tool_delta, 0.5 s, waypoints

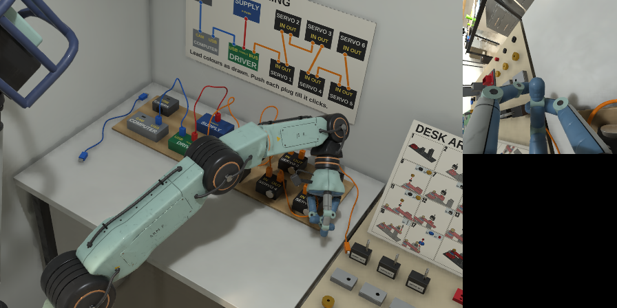R 275 1104 1052, -5 66 -75, 4 75 66, 34, tips 0 -21 143, -19 -6 126, 28 -20 113. Base. Camera 1152, 3 64 77, 100 -5 0

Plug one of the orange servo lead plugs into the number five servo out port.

R500500500500500500504t500500500i494493491m501506503 B529456500
